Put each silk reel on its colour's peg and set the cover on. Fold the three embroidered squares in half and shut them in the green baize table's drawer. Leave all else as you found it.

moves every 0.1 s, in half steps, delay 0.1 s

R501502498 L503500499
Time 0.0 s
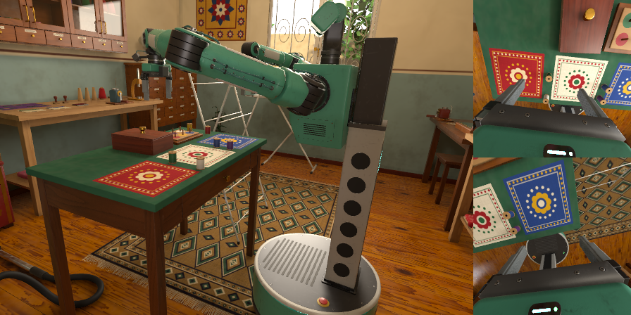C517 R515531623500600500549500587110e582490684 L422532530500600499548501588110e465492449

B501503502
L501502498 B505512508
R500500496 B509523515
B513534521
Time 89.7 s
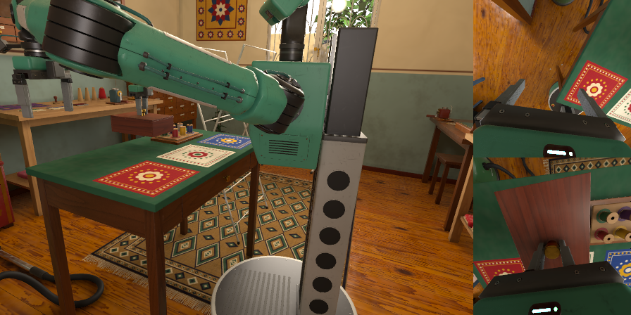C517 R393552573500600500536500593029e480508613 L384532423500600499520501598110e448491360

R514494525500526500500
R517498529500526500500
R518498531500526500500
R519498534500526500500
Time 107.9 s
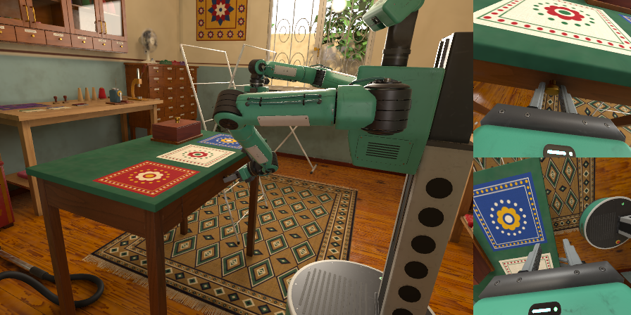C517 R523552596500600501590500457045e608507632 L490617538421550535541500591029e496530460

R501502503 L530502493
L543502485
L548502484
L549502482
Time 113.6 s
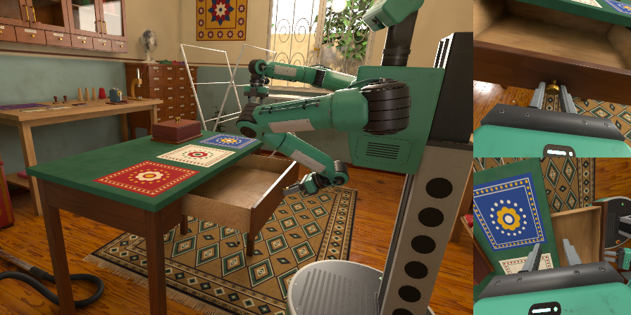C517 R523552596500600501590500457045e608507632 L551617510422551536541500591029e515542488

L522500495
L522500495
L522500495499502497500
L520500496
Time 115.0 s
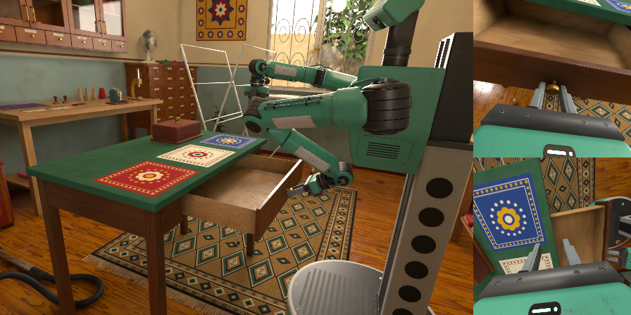C517 R523552596500600501590500457045e608507632 L554617508422551536541500591029e519540493

hold
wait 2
L499502502500500500523
hold
hold
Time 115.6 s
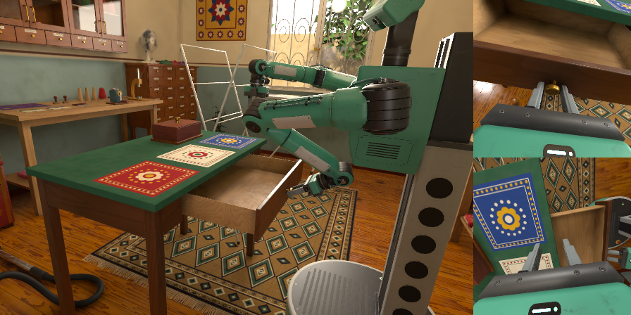C517 R523552596500600501590500457045e607507632 L554617508422551536541500591053e519540493

hold
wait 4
L498504504498500499500
hold
L498504504e501496503
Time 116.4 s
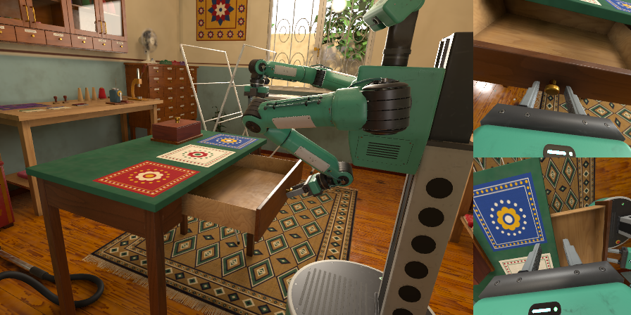C517 R523552596500600501590500457045e607507632 L554617508422552535541500591052e519540493

hold
hold
hold
R499498502 L499496502
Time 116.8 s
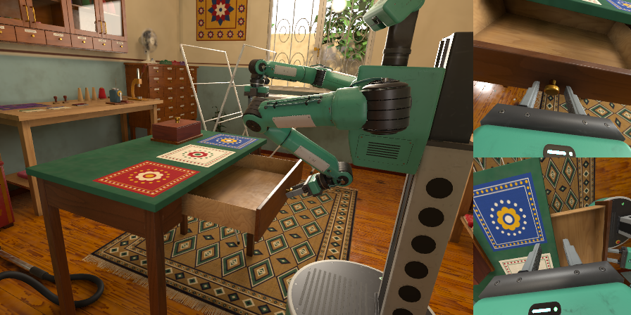C517 R523552596500600501590500457045e607507632 L554617509422552535541500591052e519539494

R499486502e496480498 L499484502e498482499
R498468504e496462498 L499468502e498466499
R498456504e496452498 L501456503e498456499
R499452502e496450498 L501450503e496452498
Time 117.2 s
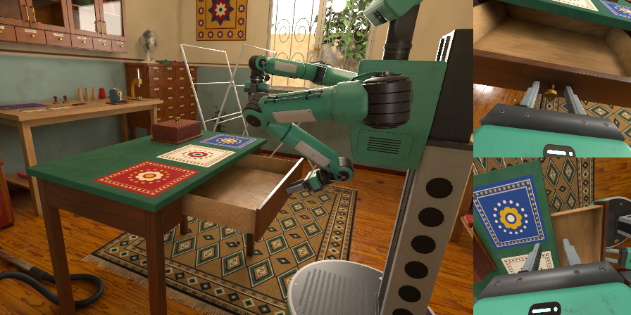C517 R523545596500600501590500457045e607501632 L554610509422552535542500591052e519532494

R499454502e496452498 L499454502e496452498
R498458504e496452498 L499458502e498456499
R498462504e496454498 L499460502e498458499
R498470504e496456498 L499468502e501464498
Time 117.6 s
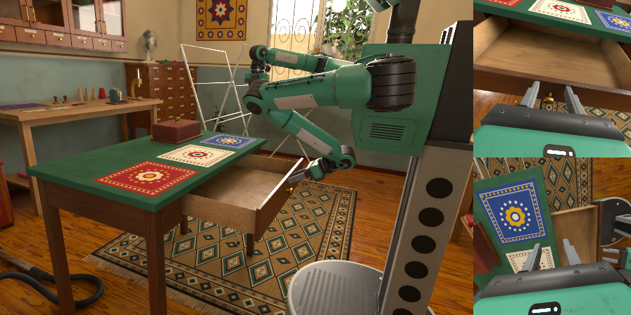C517 R523534596500600501590500457045e607491632 L554599508422552535542500591052e519522494

R499484502e496470498 L499484502e500478500
hold
hold
hold
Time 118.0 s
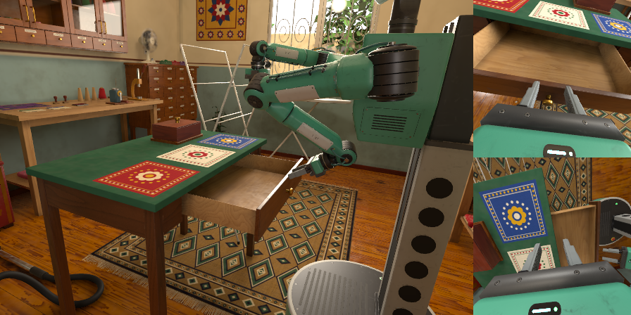C517 R523532596500600501590500457045e607487632 L554597508422552535542500591052e519519494

hold
R498504504 L498502504499500497500
R493508501 L489498504498498495500
R487512498 L478492505498496490500
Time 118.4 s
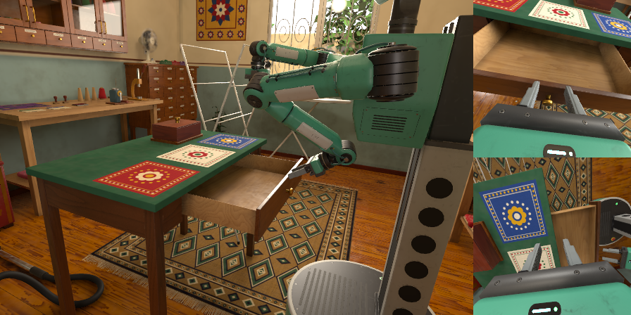C517 R523533596500600501590500457045e607487632 L553597509423554535541500591052e518517493

R479518497 L464486505495492484500
R474522494497500501500 L453482506492490480500
R470526492 L444478506492488476500
R468526493497500501500 L439474506491486473500
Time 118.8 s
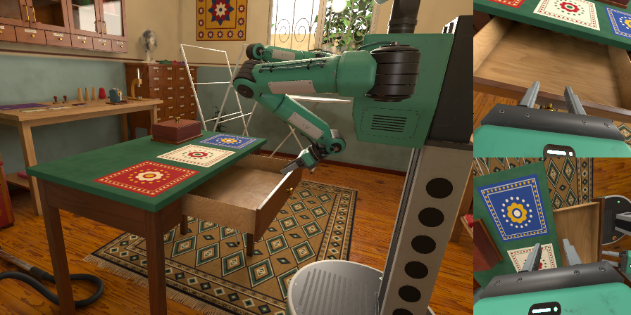C517 R518537594500600500590500457045e602489631 L544593509430566526534499594052e507506481

R466528492497500501500 L438474507491484473500
R466528492 L437474509491484473500
R468528493497498501500 L436474508491486473500
R468530493496498503500 L434476507494486472500
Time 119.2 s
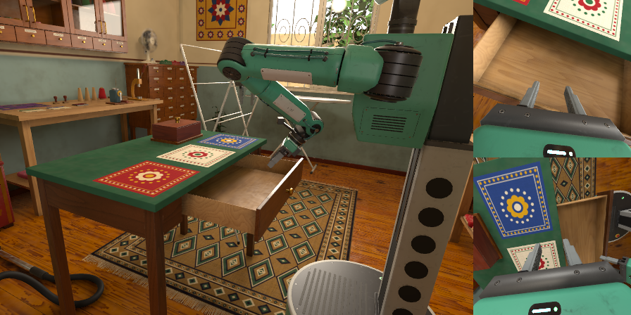C517 R510542592500600498590499457045e596492628 L530586510443581513522499598052e496492462

R466530492 L437480509496482476500
R466528492499500502497 L444486510499476479500
R466528492497500501500 L444488510501474480500
R466528492 L442490509503474481500
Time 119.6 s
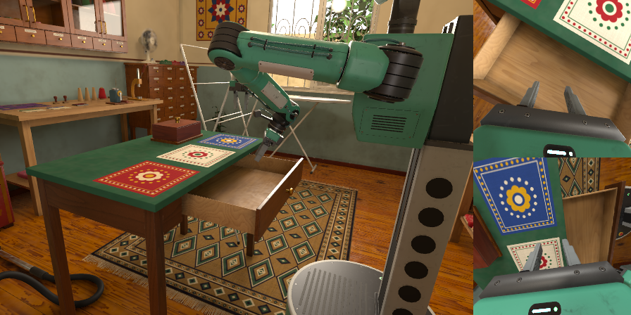C517 R503548589498600496590500457042e590495625 L517582511457590504505498600052e492487447

R467528490497500501500 L442492509503474481500
R469530491 L441492511503474481500
R468528493499500502500 L441492511503474481500
R466528492498500504500 L439492510503472481500
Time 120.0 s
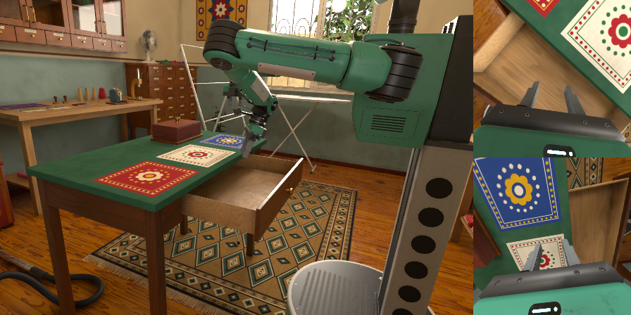C517 R496554587498600495591500457042e584498621 L504580513470595499484496599052e491488438

R466528492496500503500 L439492510502474483500
R466528492 L440492513502474483500
R466528492 L442494514503474481500
R467530490497498501500 L442496514503474481497
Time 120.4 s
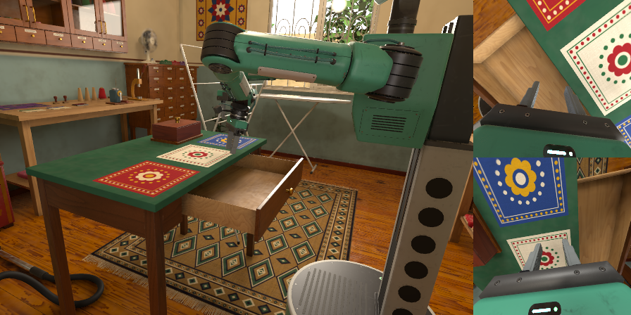C517 R488560584497600493590500457042e578501617 L491578515485599496464498593052e490491433

R468530493 L441498515504472487500
R468528493497500501500 L439498519505470489500
R467528490 L439502519506470492500
R466528492497500501500 L437504520508470493497
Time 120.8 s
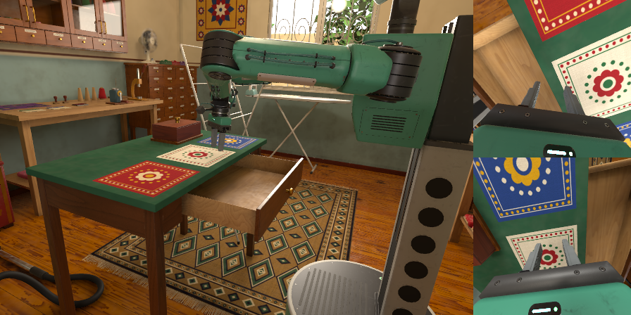C517 R481565582497600491591500458042e572505612 L478577518495600498443499582049e489495433

R468530493496500503500 L436506522508470493500
R469532491496500503497 L439508524505470494497
R472534493 L439508524505468494500e502510514
R474536494499500502500 L439508524508468493500e501514512
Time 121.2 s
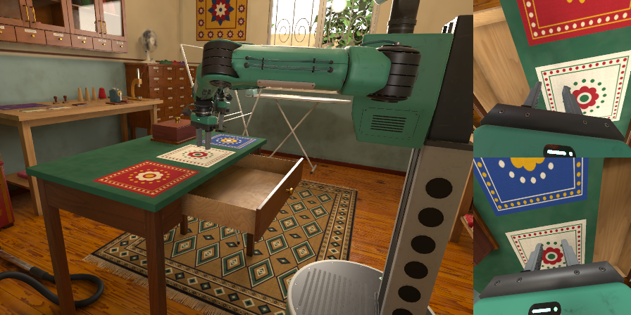C517 R475572580496599489591499458039e567508606 L464578523501600502425499567043e490499438

R478538496 L443508521507470495500
R482542496 L451510518507470495496
R485542499 L455514518507472495500
R489542499 L461518516505476494500
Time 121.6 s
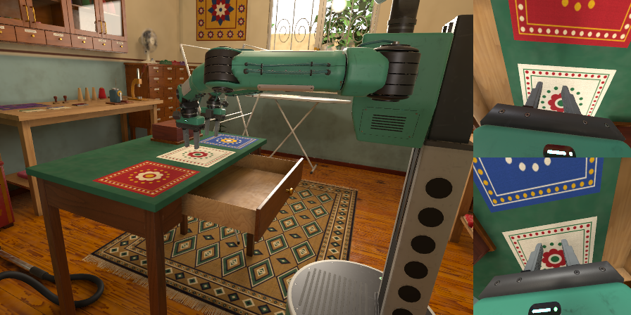C517 R470580578495599489591500458039e563513602 L453579526505599509412500548039e491504443

R494538499 L466530514504486497500
R496530503 L472542511
R498520504 L483538507
R501514503 L494524504
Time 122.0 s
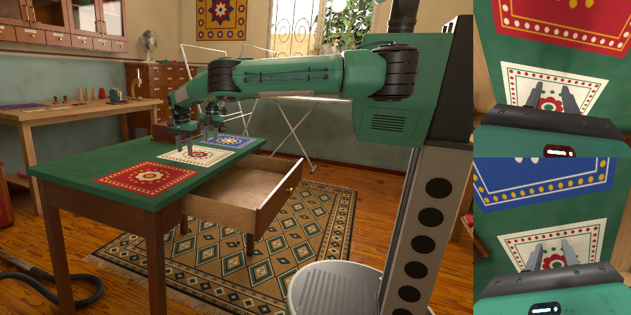C517 R470586578495599489591500458039e562516600 L447586529506599511409501542039e492510448

L499512502
hold
hold
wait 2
R496504503
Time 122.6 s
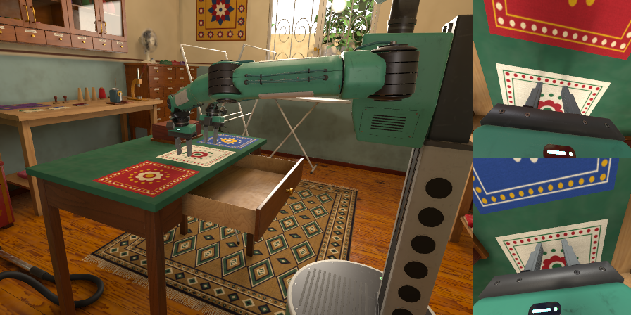C517 R470587578495599489591500458039e563516600 L447588528505599511409500542039e492510448

hold
R496504503
hold
R499504502
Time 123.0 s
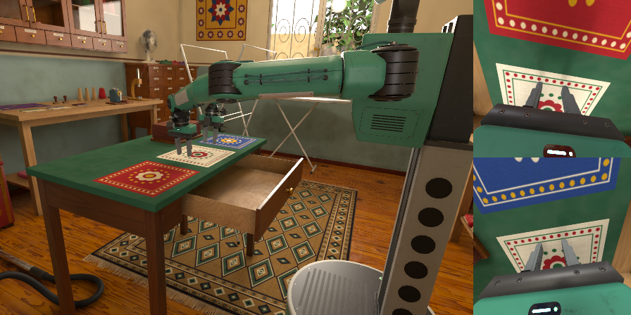C517 R469587578495599489591500458039e562516599 L447587528505599511409500542039e492510448

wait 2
R498508504 L498508504
R500514504 L496512503
R500518504 L495516502
R500520504500498500500 L495520502500498500500
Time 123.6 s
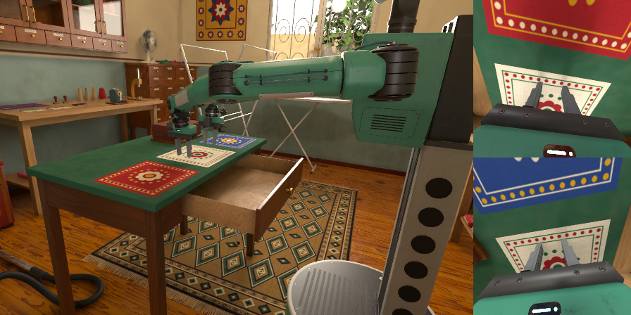C517 R469589579495599489591500458039e562518599 L447589528505599511409500542039e493511449

R500522504 L495520502
R500522504 L495518502
R501516503498500499500 L496516503
R501512503 L497512501
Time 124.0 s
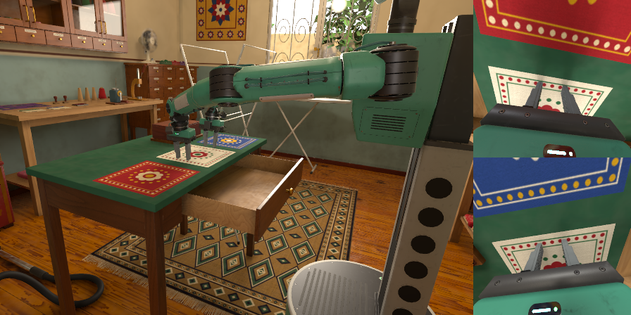C517 R470593579495599489591500459039e562519598 L446592528505599511409500541039e493514450

hold
L497504501
hold
hold
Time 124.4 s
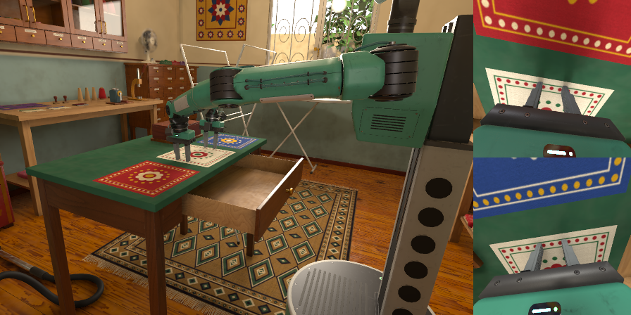C517 R470593579495599489591500459039e562520598 L445593528505599511409500541039e493514450

hold
R499506502 L498506504
R499508502 L500508504
R499510502 L501510503
R497512501 L500512504
R497512501 L500512504498500499500
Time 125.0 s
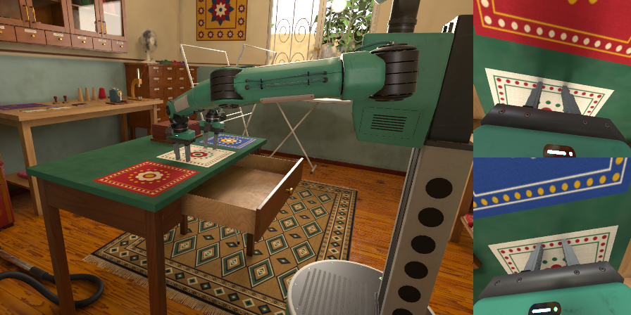C517 R470594579495599489591500459039e562520598 L445593528505599511409500541039e493514450

L500510504
hold
hold
L500512504
R499512502500500500494 L500512504500500500493
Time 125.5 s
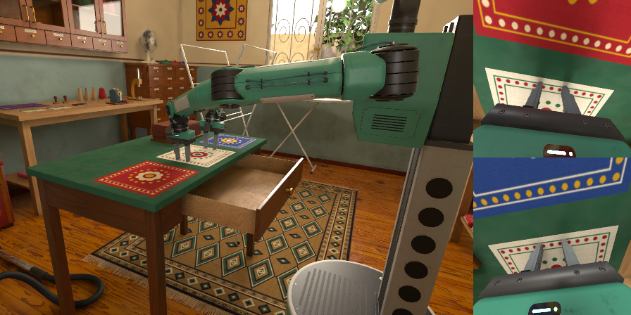C517 R470594579495599489591500459039e562520597 L445593528505599511409500541039e494514451

R499510502 L500510504
hold
hold
R498510504498500499493 L499510502500500500493
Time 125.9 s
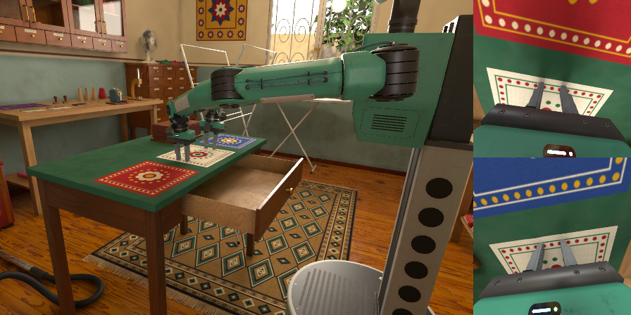C517 R470594579495599489591500459034e562520598 L445593528505599511409500541033e493514451

hold
R499510502500500500494 L499510502500500500494
hold
R501512503500500500493 L498510504500502500493
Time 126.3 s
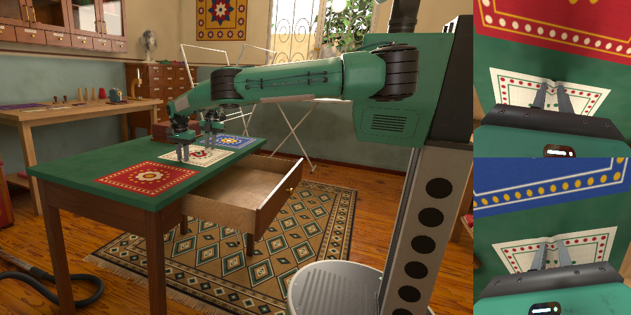C517 R470594579495599489591500459022e562520597 L446593528504599511409500541022e493514451

hold
R500510504498500499493 L498512504500500500493
hold
R498512504500500500497 L499510502498500499496
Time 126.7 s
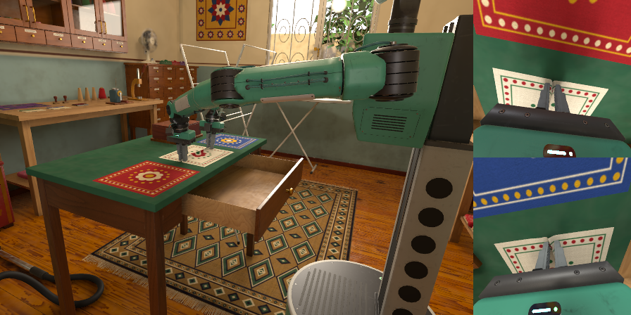C517 R470594579495599489591500459010e562520597 L446593528504599511409500541010e493514451

hold
hold
L498512504
R501510503 L498512504501500498500
L499512502501500498495
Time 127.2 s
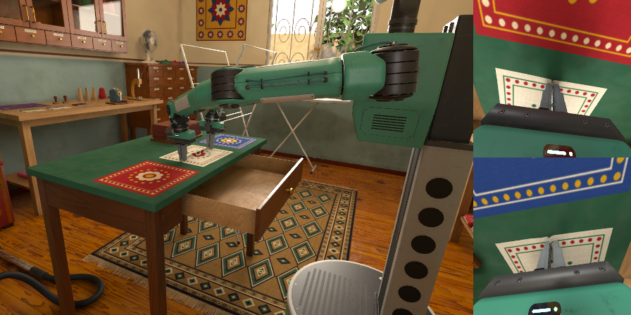C517 R470594579495599489591500459005e562520598 L446593528505599511409500541004e494514451

R498512504498500499495 L499510502500500500500
hold
L501512503
R501510503
hold
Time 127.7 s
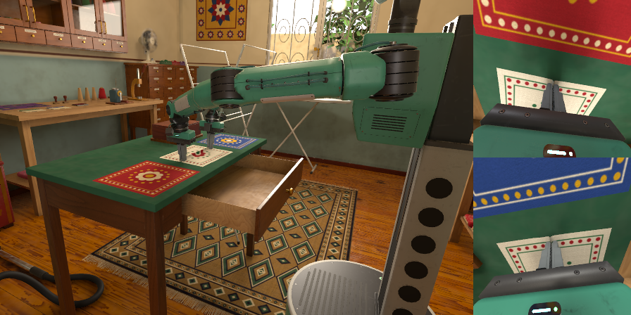C517 R470594579495599489591500459002e562520598 L445593528505599511409500541002e493514451

hold
hold
R499512502 L499510502
hold
hold
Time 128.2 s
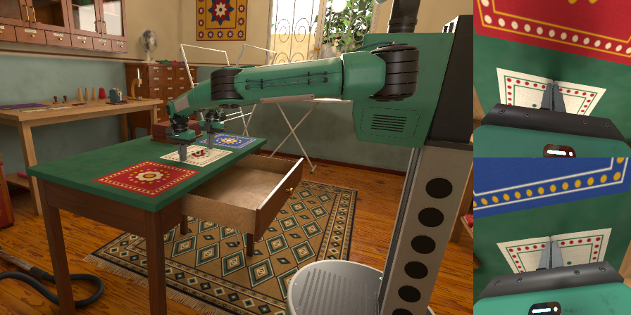C517 R470594579495599489591500459002e562520598 L445593528505599511409500541002e493514451

R501504503 L501504503
R501498503 L501496503
R498486504 L499484502
R499474502 L499474502
R499468502 L499470502
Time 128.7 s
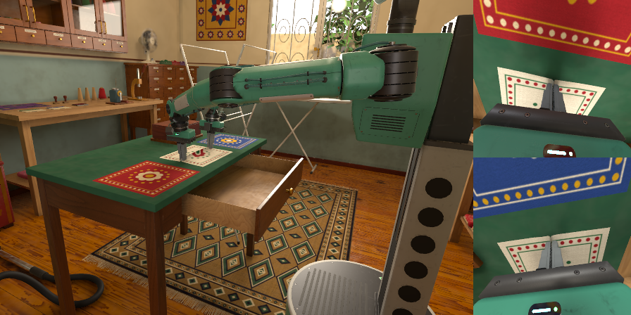C517 R469592579495599489591500459002e562518599 L445591528505599511409500541002e493512449

R501466503 L498466504
R500466504 L498464504
R498466504 L498466504
R499466502 L498466504
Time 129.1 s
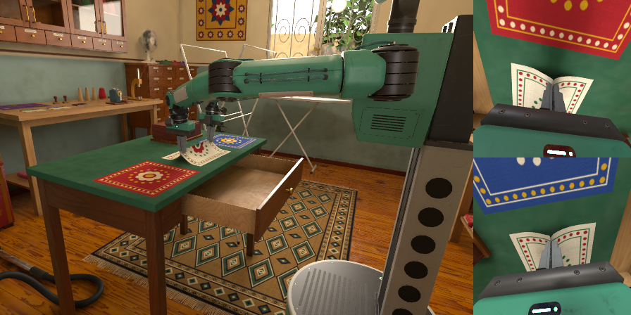C517 R470583579495599489591500459002e563514601 L446583528505599511409500541002e492507448

R499466502 L498466504
R499466502 L499466502
R499466502 L499464502
R499466502 L498464504
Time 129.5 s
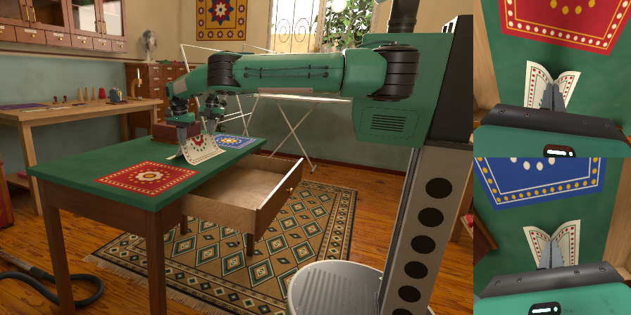C517 R470575579495599489591500459002e563510602 L445574528505599511409500541002e491503447

R499466502 L498466504
R499466502 L499466502
R498466504 L499468502
R498470504 L498470504
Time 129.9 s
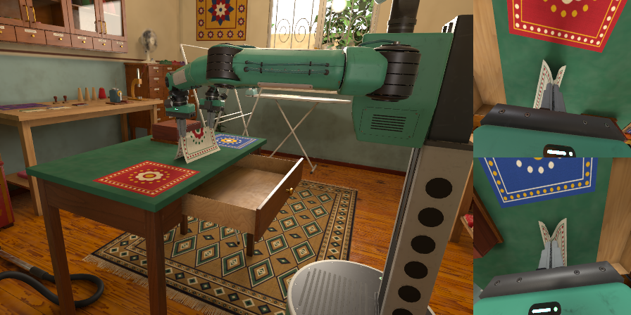C517 R470566579495599489591500459002e563506603 L445566528505599511409500541002e491499446

R501478503 L498474504
R501484503 L498482504
R498488504 L499488502
R498494504
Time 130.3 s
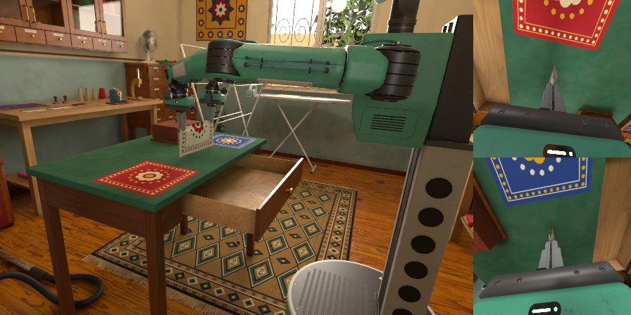C517 R470561579495599489591500459002e563504603 L445560528505599511409500541002e491496446

L498500504
R499504502
hold
hold
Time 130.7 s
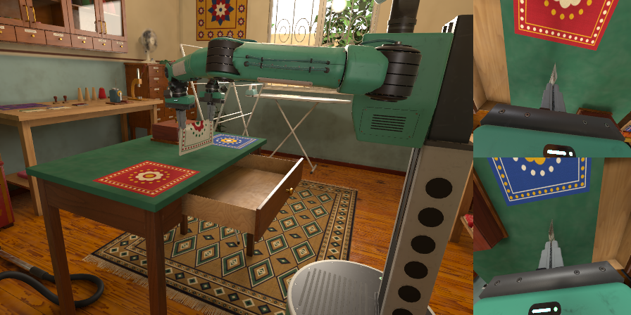C517 R470560579495599489591500459002e563503603 L445559529505599511409500541002e491496446

hold
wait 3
R504504497 L503504495
R508504488 L508504488
R513502478 L512502479
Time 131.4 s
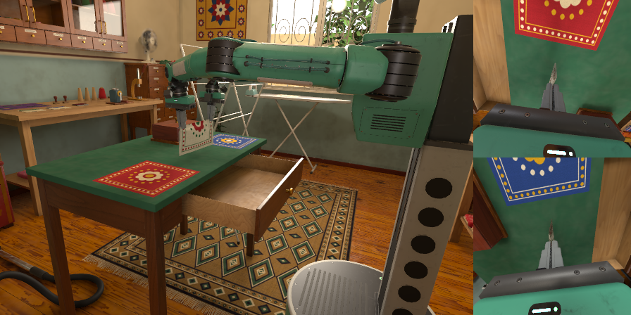C517 R470560578495599489591500459002e564503604 L446559527505599511409500541002e491496444

R518502469 L518500469
R521504461 L522502460
R526504457 L524502456
R528502453 L527502455
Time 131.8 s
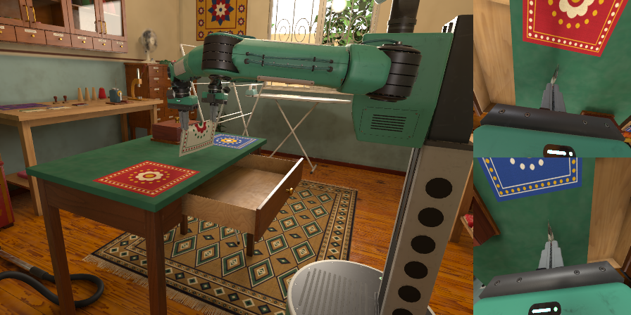C517 R475560570495599489591500459002e566503606 L450559519505599511409500541002e489494432

R528502453 L528502453e499486430
R528502453 L528502453
R528502453 L528502453
R528504453 L527502455
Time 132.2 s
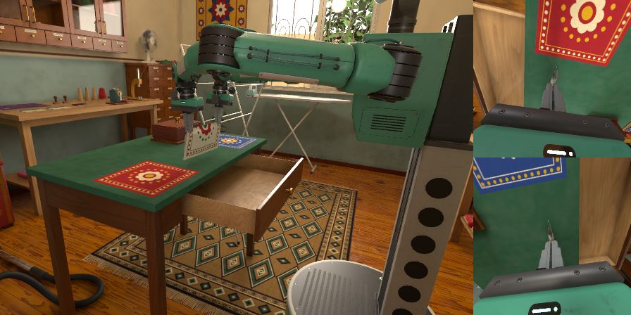C517 R481560559495599489591500459002e567503607 L457559509505599511409500541002e489491418

R527504455 L527500455
R527502455 L528500453
R528502453 L526502452
R528502453 L526504452
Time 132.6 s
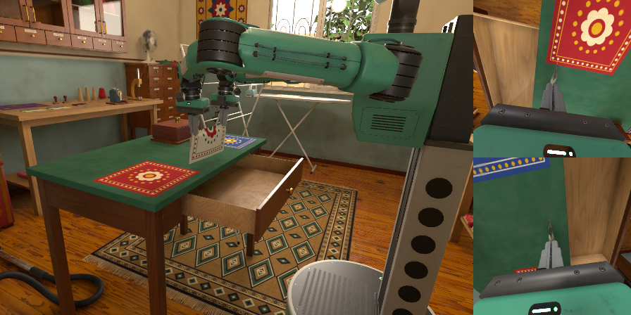C517 R487560548495599489591500459002e567503607 L463559498505599511409500541002e491490406

R528502453 L528502453
R526504452 L527502455500500500500
R526506452501500498500 L527504455
R527512455 L526512457
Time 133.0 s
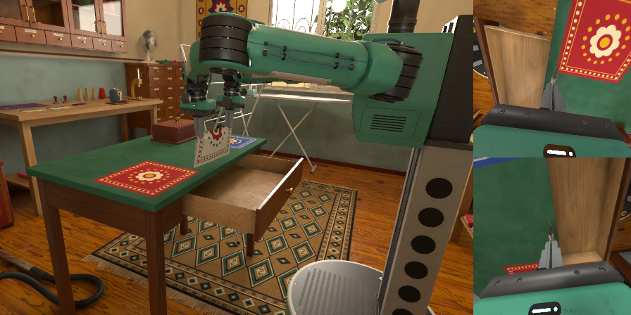C517 R494560537495599489591500459002e565503605 L469559487504599511409499541002e494490394

R524522461e486500482 L522522460e519502449
R518538473 L517536470
R512550484 L513548482
R506556492 L506558492
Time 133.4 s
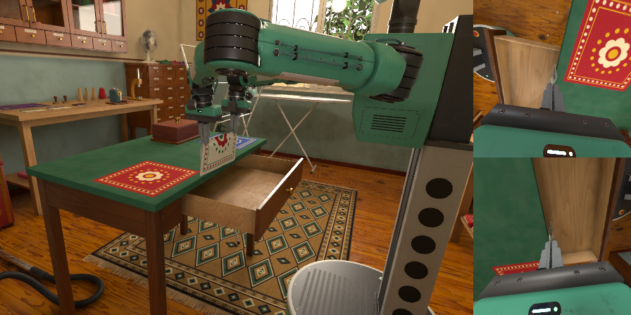C517 R498566529495599490591500459002e564506603 L474565478504599511409499541002e496492387

R501558498 L501558498
R499560502 L499558502
R500558504499500502500 L501558503
R501554503 L501554503
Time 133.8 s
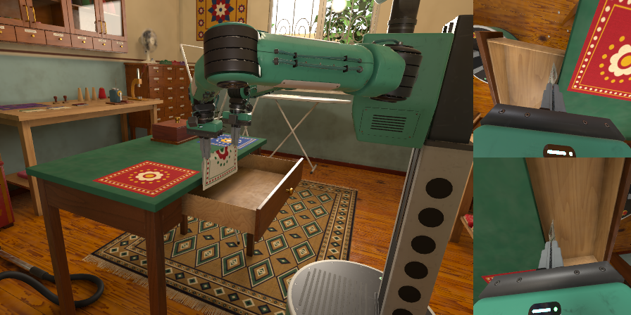C517 R499578528496599489591500459002e564512603 L475577478505599511409500541002e496498388

R501548503 L499548502
R500544500 L499544502
R499540502 L499540502e501512498
R504538502 L504538500
